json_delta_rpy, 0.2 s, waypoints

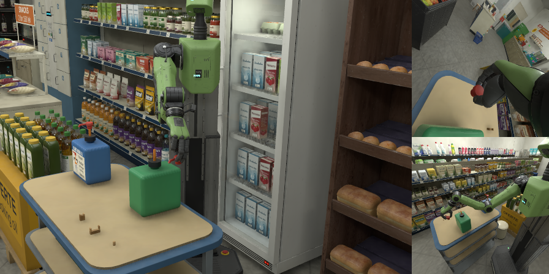R 712 -164 255, 5 -16 -99, 98 21 2, 23, tips 15 27 124, 24 66 126, 6 64 125, -10 43 55. Base. Camera 2247 -309 801, -94 15 -29, 15 99 2

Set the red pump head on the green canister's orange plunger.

{"arm": {"position": {"x": -34.2, "y": -35.3, "z": 22.9}, "rotation": {"roll": 0.0, "pitch": 0.0, "yaw": -5.5}, "grip": 0.09, "thumb": {"thumb_x": 3.0, "thumb_y": 27.4, "thumb_z": -9.5}, "index": {"index_x": -2.3, "index_y": -16.2, "index_z": -5.0}, "middle": {"middle_x": -0.6, "middle_y": -11.8, "middle_z": -4.9}, "ring": {"ring_x": 0.0, "ring_y": 0.0, "ring_z": -0.1}}}
